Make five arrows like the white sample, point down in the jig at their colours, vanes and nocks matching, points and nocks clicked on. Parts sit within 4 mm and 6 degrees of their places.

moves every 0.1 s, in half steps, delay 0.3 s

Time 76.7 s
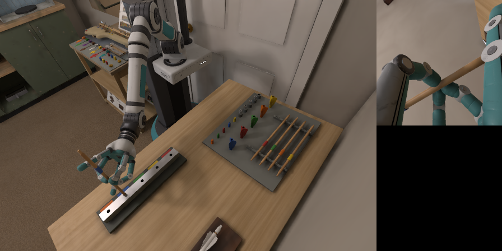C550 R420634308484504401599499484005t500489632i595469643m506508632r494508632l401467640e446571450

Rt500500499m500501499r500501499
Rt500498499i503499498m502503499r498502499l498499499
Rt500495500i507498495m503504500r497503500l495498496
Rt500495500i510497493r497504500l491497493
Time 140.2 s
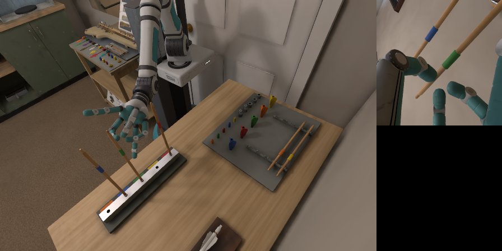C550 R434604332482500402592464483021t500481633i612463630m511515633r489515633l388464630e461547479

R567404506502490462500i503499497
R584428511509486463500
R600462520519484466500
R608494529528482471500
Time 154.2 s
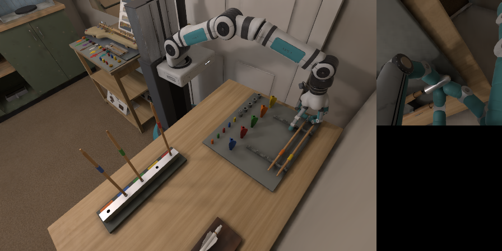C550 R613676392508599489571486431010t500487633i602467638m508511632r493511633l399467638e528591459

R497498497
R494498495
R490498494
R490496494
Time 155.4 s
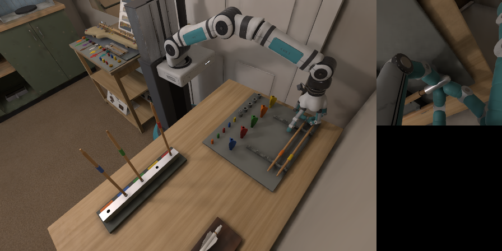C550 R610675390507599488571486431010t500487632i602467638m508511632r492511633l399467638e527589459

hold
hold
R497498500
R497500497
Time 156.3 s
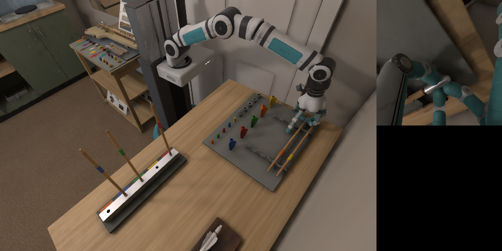C550 R609675389507599488571486431010t500487632i602467638m508511632r492511633l399467638e526589458

R500498503
R502498504
R502498504
hold
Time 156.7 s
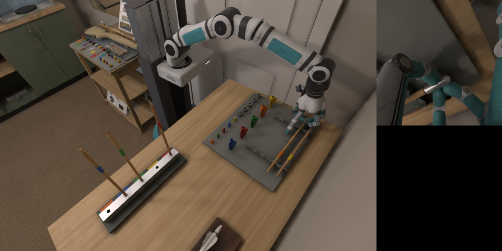C550 R609675388508599488571486431010t500487632i602467638m508511632r492511633l399467638e526589458

hold
R499498501
hold
hold
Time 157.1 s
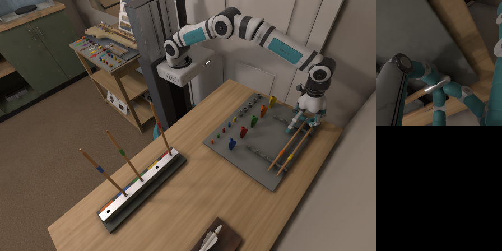C550 R609675389507599488571486431010t500487632i602467638m508511632r492511633l399467638e527589458

hold
R497496500t500501500m500499500
R497494500t500500501m500499500r500499500
R497490500t500499500m500501500r500501500
R496484499m501501500r499501500
R490472494501500499500t500499499r499501500
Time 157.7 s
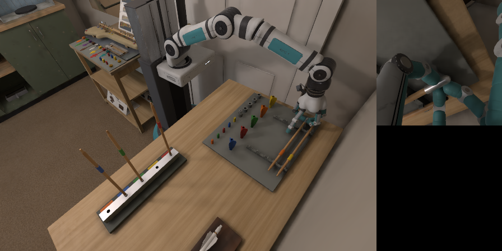C550 R609675389507599488571486431010t500487633i602467638m508511633r492511633l399467638e527589458

R481464486t500501499m500499500r500499500
R461462465501500496500t500497500i504499497m502502500r498502500l496499497
R443468447t500497500i507497494r498503500l492497494
R426476429501502496500i509497493l491497493
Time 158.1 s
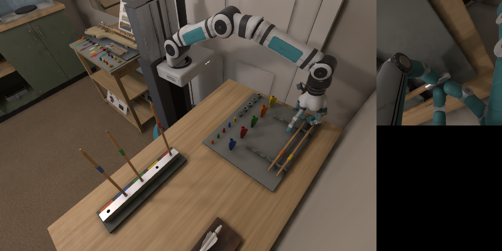C550 R608671388508599488571486431013t500486633i602467638m509512633r492512633l399467638e525587458

R417486421i507497494l493497494
R424496429498500496500t500499500i505498496m500501500l496498496
R440504447l497499497
R463508470
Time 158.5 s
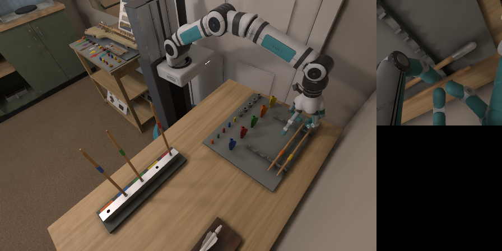C550 R596665375511599489570484431018t500483633i609465632m510513633r490514633l391465633e517584453

R482510484499500499500
hold
R496500499
hold
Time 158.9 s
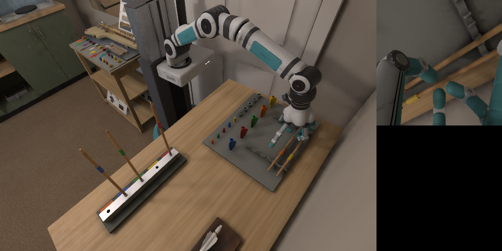C550 R585667365513599488570483431019t500482633i613463629m510514633r490514633l388464629e513583449

hold
R499502501
R500510503
R501520501
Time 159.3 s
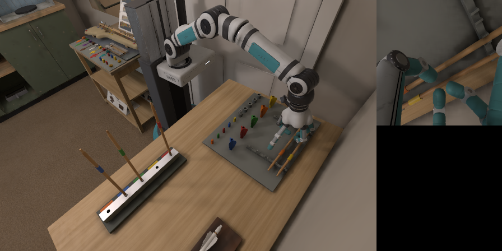C550 R585667365513598488570482431019t500482633i613463629m510514633r490514633l387463629e513583449

R501526501
R500526500
R500522500
R501516499
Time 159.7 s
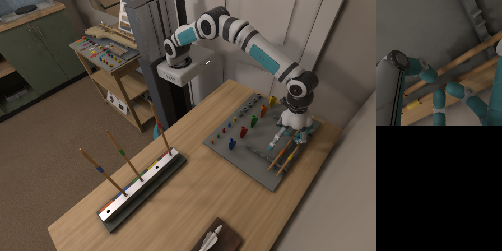C550 R585672365513598488570482431019t500482633i613463629m510514633r490514633l387463629e514585449

R500508500t500502500m499498500r501498500
R497502500t500505500m497496500r503496500
R497500500t500505500m497496500r503496500
Rt500505500m497496500r503495500
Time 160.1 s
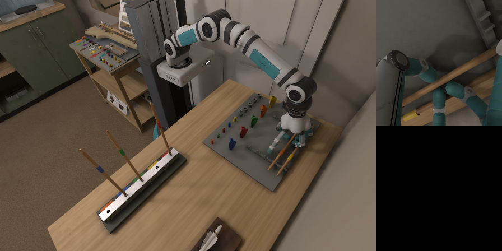C550 R586675365513598488570482431019t500483633i613463629m510514633r490514633l387463629e514586448

Rt500505500m497496500r503495500
Rt500501500m500499500r502497500
Rt500506495i499500501m496495495r504495495l502501502
Rt500512489i496501503m493490490r507491489l504501504
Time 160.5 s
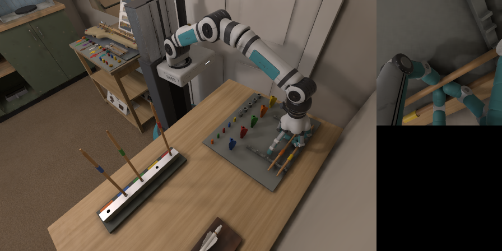C550 R586676365513598488570482431009t500488633i613463629m507510634r493510634l387463629e514586448

R499498501t500516485i493502506m490487486r509487485l506502505
R499492501m491488488r509488487l506502505
R497482500t500515487i494502505r509488488l506502505
R497472500i494502505m492488490l506502505
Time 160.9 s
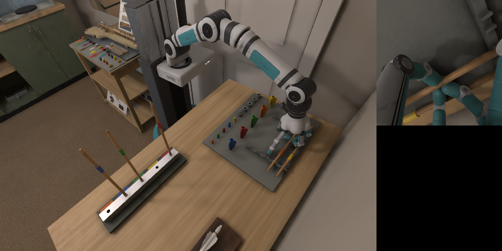C550 R586676365513598488570482431005t500490631i609464633m506509632r494509632l390464632e515587448

R493456493499500501500i494502505l506502504
R485442484496500502500i494502504l506502504
R468434466490498502500i497501502l506502504
R450436451485498505500l507502504
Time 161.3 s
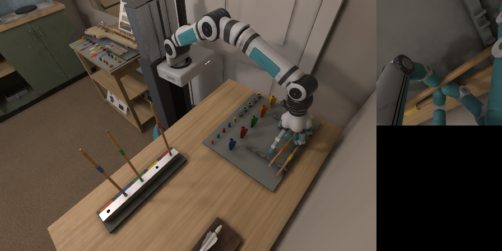C550 R585670364512598487570482431004t500490631i603466638m506508631r494509632l398467638e514585448

R432442432479498505500i498501501l507502504
R420448421475498507500
R414448419474498509500i497501502l505502503
R415446421474498511500i496501502
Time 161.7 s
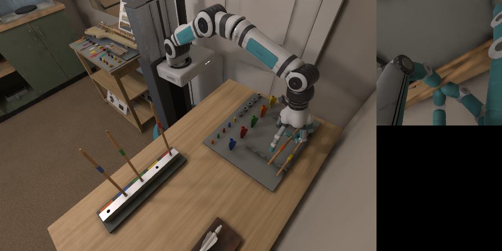C550 R576657353510597477572477434004t500490631i599468641m505508631r494509632l405469642e509580448

R412444422474496511500
R412446422471496512500
R412446424471496512500i498501501
R412444427472496513500i497501501
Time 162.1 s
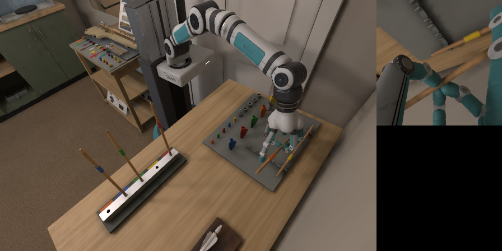C550 R557646335504591459575471441004t500490631i594469643m505508631r494509632l410471645e502576447

R409442427471496514500
R408442429471494514500
R408442432471494514500i498501501r508487488
R407442433470494516500
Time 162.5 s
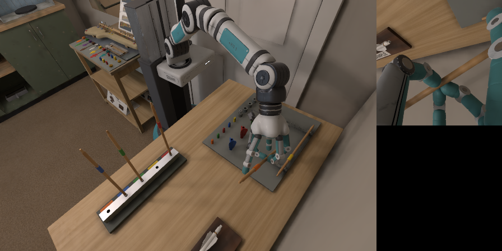C550 R538634318497581441580467450004t500490631i591470644m505508631r494509632l410471645e495573446

R407440436471492517500
R406438438471492517500
R403436438470492519500
R403436441469490520500
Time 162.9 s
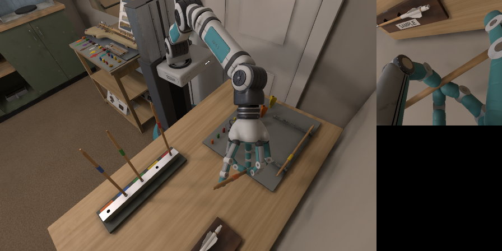C550 R518622303492566425586467462004t500490631i589471645m505508631r494509632l410471645e488572445

R402436445470490522500
R401436449472488523500
R398436452472488523500
R397434456470486524500
